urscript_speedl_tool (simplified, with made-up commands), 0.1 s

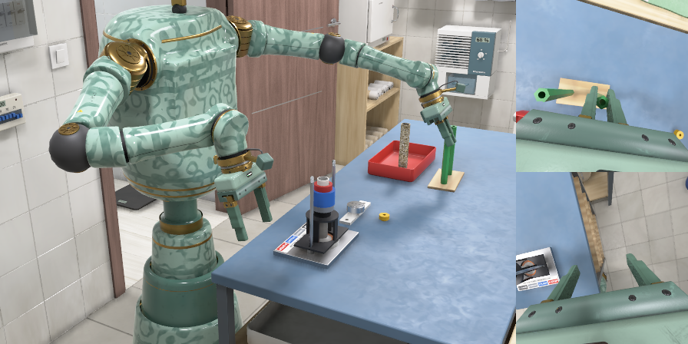R -17 570 1152, 26 96 -15, -51 1 -86, 85. L 553 608 1763, 41 88 -24, -51 0 -86, 17. Base. Camera 753, -1 37 93, 100 2 0

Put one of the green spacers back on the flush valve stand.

right: speedl(in_tool([0.000, 0.000, 0.000, 0.00, 0.00, 0.00]), a=5)
right: rq_move(57)
left: speedl(in_tool([0.062, 0.000, -0.106, 0.00, 0.00, 0.00]), a=5)
left: rq_move(255)
set_base([0.000, 0.000, 0.00])
